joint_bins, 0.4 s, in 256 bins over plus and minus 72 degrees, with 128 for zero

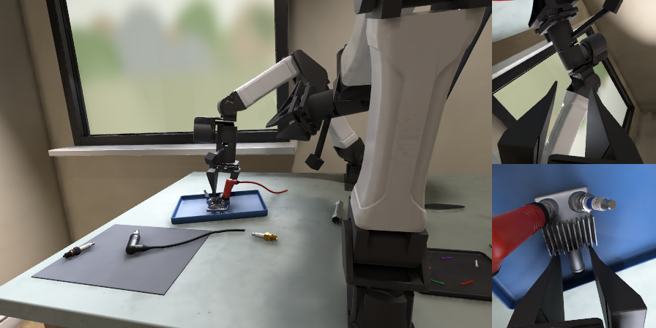R joints 32 32 87 53 88 105, 416 -24 23, 9 10 -99, 95 28 12, 36. L joints 83 -16 135 -9 148 -27, 250 6 204, 90 -39 -18, 40 60 69, 39. Camera 108 594 263, 34 -91 -22, -94 -34 -5

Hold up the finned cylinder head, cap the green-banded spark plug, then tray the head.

127 121 117 145 128 127 122 128 128 128 128 128 128 134
